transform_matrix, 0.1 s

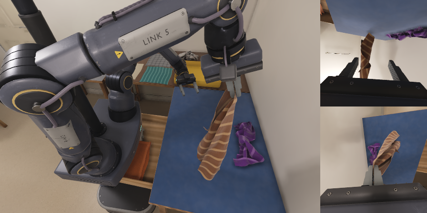R 518 -82 1327, 41 10 -91, -91 3 -41, 2. L 438 304 984, 35 -89 -30, 93 37 0, 77. Base. Camera 382 -400 1589, -13 68 -72, 99 14 -5
right matrix: 0.015 -0.913 0.407 0.518 -0.995 0.028 0.101 -0.082 -0.103 -0.406 -0.908 1.327; gripper: 0.002
left matrix: -0.113 0.930 0.348 0.438 0.278 0.366 -0.888 0.304 -0.954 -0.004 -0.300 0.984; gripper: 0.077
base: 0.000 0.000 0.000

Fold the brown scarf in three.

right matrix: 0.014 -0.913 0.407 0.518 -0.995 0.029 0.099 -0.085 -0.102 -0.406 -0.908 1.312; gripper: 0.000
left matrix: -0.113 0.931 0.348 0.438 0.278 0.366 -0.888 0.303 -0.954 -0.004 -0.300 0.984
